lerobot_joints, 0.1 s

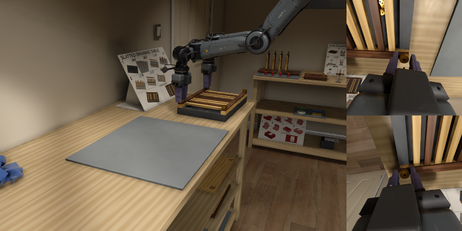R joints 29 6 -17 60 -74 -76 -89, 511 -148 75, 0 0 -100, 8 100 0, 33. L joints 29 -11 -5 54 50 -81 123, 559 179 75, 0 0 -100, 28 96 0, 33. Torso joints 669. Base. Camera 138 1503 469, 31 -89 -32, -94 -33 0
{"right_j1.pos": 28.7, "right_j2.pos": 5.9, "right_j3.pos": -16.7, "right_j4.pos": 59.9, "right_j5.pos": -74.2, "right_j6.pos": -76.4, "right_j7.pos": -89.4, "right_grip.pos": 35, "left_j1.pos": 28.7, "left_j2.pos": -10.7, "left_j3.pos": -4.7, "left_j4.pos": 54.5, "left_j5.pos": 50.4, "left_j6.pos": -80.8, "left_j7.pos": 123.0, "left_grip.pos": 35, "t1.pos": 669.3, "forward.pos": 0.0, "left.pos": 0.0, "turn_left.pos": 0.0}

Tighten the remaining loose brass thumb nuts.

{"right_j1.pos": 28.7, "right_j2.pos": 5.9, "right_j3.pos": -16.7, "right_j4.pos": 59.9, "right_j5.pos": -74.3, "right_j6.pos": -76.5, "right_j7.pos": -89.4, "right_grip.pos": 0, "left_j1.pos": 28.6, "left_j2.pos": -10.6, "left_j3.pos": -4.8, "left_j4.pos": 54.5, "left_j5.pos": 50.4, "left_j6.pos": -80.8, "left_j7.pos": 122.9, "left_grip.pos": 0, "t1.pos": 669.4, "forward.pos": 0.1, "left.pos": -0.1, "turn_left.pos": 0.0}
